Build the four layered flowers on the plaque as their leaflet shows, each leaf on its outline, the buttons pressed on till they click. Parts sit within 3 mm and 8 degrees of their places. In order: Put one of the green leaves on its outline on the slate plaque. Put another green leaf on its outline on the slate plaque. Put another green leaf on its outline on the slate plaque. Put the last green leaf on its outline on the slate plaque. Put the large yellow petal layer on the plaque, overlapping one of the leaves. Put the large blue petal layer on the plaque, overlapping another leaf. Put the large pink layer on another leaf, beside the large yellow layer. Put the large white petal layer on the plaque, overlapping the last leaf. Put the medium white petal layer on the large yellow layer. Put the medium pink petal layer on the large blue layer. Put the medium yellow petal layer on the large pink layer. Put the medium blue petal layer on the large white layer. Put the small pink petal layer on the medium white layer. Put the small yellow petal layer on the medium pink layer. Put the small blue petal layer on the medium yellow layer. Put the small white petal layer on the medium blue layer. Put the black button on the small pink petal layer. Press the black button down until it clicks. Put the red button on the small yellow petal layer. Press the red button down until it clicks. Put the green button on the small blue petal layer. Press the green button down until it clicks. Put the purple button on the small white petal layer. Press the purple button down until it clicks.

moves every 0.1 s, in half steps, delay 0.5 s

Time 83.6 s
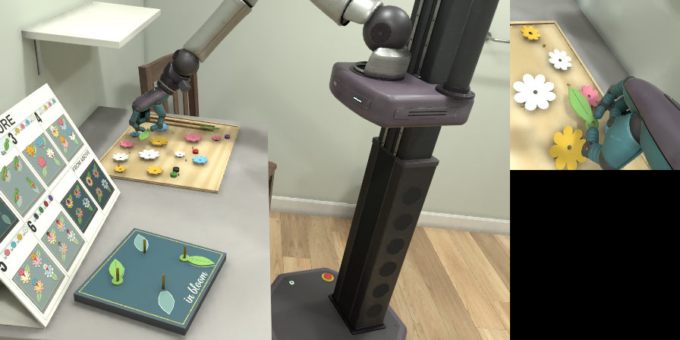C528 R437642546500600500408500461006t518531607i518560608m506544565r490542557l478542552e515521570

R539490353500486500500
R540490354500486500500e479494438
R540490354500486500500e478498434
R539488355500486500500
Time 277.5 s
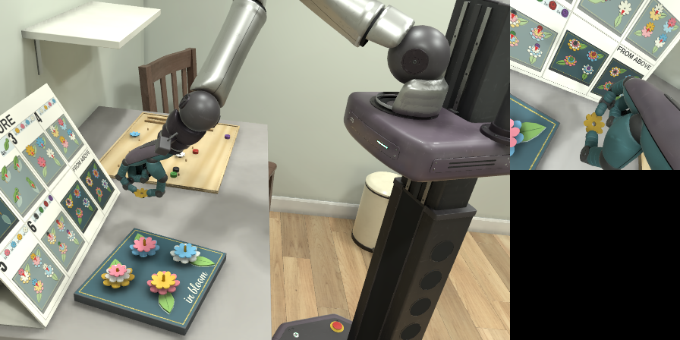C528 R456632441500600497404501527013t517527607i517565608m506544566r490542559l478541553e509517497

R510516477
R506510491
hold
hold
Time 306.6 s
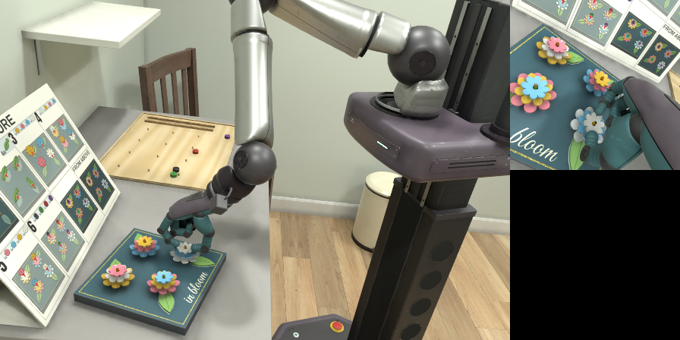C528 R481642421500600494404501527016t517525607i517567608m506544569r490541561l478540555e502527480

Rr500500502
hold
Rr500500501l501499501
Rr500499501
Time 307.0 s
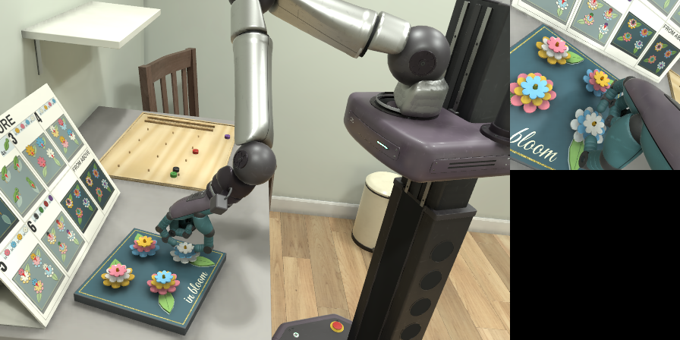C528 R481642421500600494404501527021t517521606i517572607m506543573r490541564l478540558e502527480

hold
Rr500499501
R501496502
R501486502
R501472504t500504500i500497500
R498460524t500502500i500498500
R493454550502500499500t500503500i500497500e524452545
R485458586503502500500e533450570
R479470614e541452587
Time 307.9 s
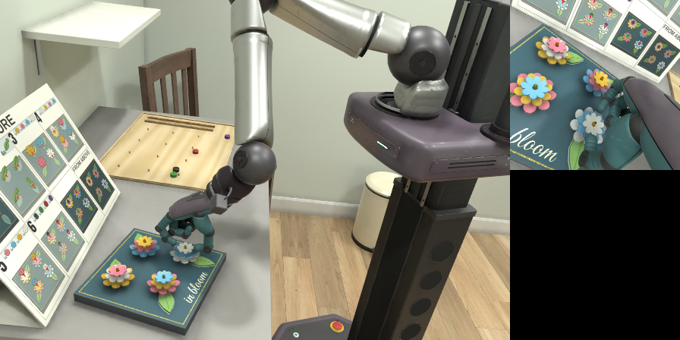C528 R481642421500600494404501527021t517522606i517572607m506543574r490540566l479539559e502527480

R475482632503504500500i500497499r500500499e546456591
R475492642i500499500r500501500e550464593
R474500645503504500500t500501499i500497499e551472587
R476506644503504500500t501500500i500501500r500500501e551480584
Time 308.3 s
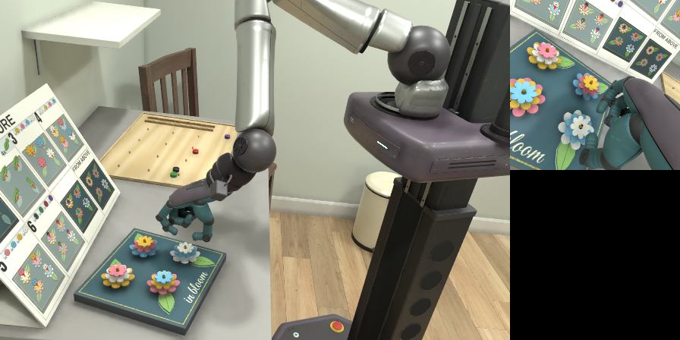C528 R480636427500600494404501527017t517525606i517569607m506543574r490540566l479539559e505520486

R476516644504504499500e548492577
R475526642t500499501i500502501e544504575
R473534641504504499500e539512568
R475536639
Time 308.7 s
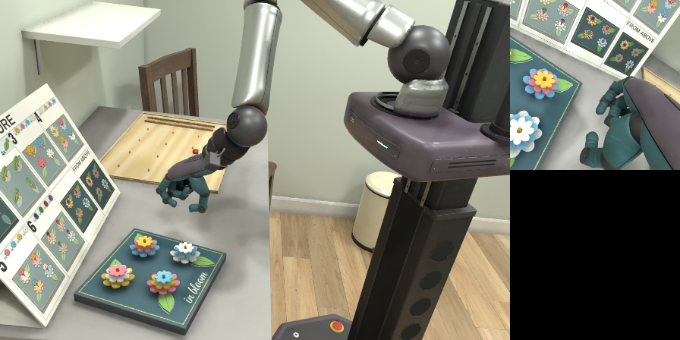C528 R475634451499600496404501529014t517526606i517567607m506543574r490541566l479539559e512514500

R475534639503504500500
R476528641503504500500
R475518642e540508550
R476510641503504500500e539506545
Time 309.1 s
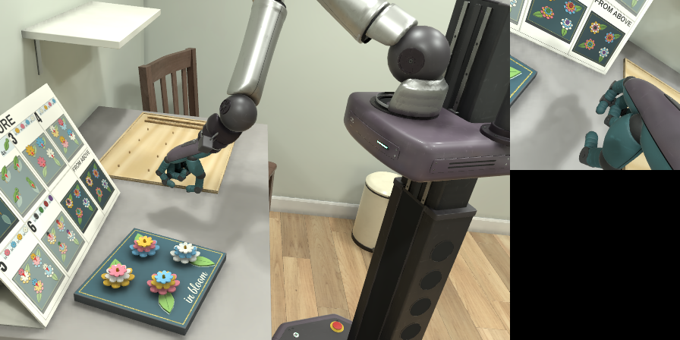C528 R471638472500600498405501531016t517525606i517569608m506543574r490540566l479539559e519513512

R478506630503502500500e535506539
R482508612503502500500e526508531
R486510581
R493512553
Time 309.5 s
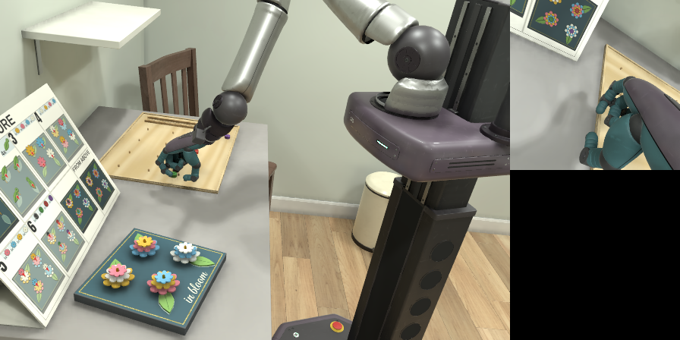C528 R467642492500600499405501532016t517525607i517569608m506543574r490540566l479539559e525515520

R496510528
hold
hold
hold
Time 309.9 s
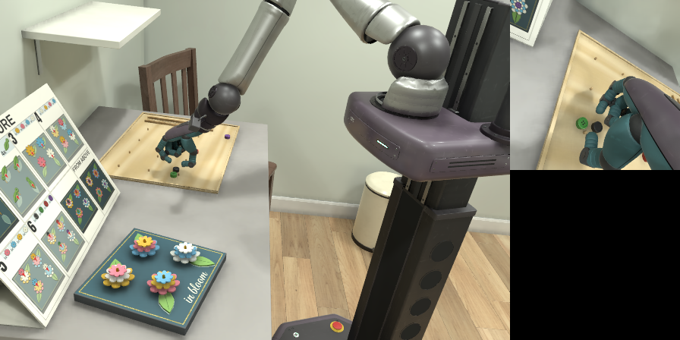C528 R463644511500600500406500533016t517525607i517569608m506543574r490540566l479539559e530516525

R503498500
hold
hold
hold
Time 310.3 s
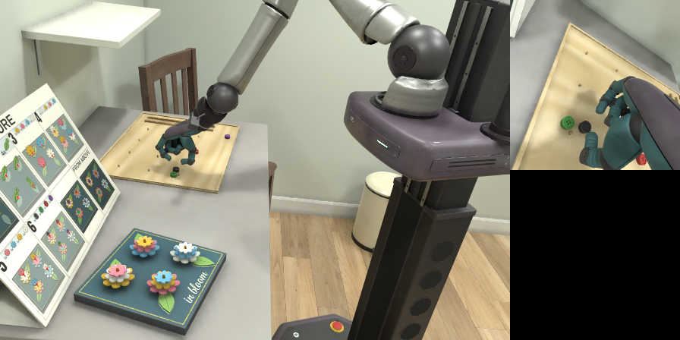C528 R462645514500600500406500533016t517525607i517569608m506543574r490540566l479539559e530518527

R503498498
R503496498
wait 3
R503510498501498502500
R503520498501496502500
R503532498
R502534499
R502528499500498500500
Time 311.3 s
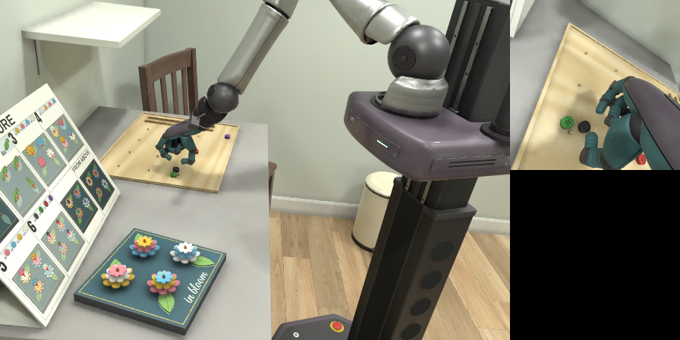C528 R463645514500600500406500533016t517525607i517569608m506543574r490540566l479539559e530517527

R502520499
hold
hold
hold
